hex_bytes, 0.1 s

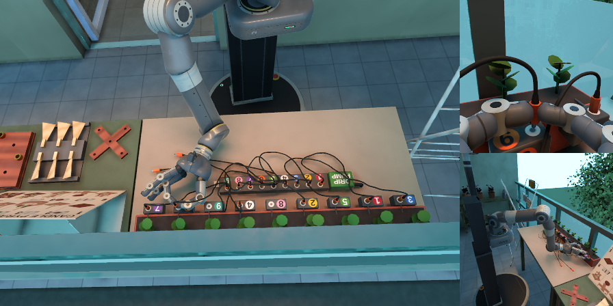R -228 896 237, -42 4 -91, -91 0 42, 3, tips 0 -16 158, 30 94 176, 0 11 161, -30 95 176. Base. Camera 1009, -6 91 41, 100 7 0

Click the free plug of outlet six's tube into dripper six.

7EA803803800800800FFF800800800800800800800800800800800800800800800
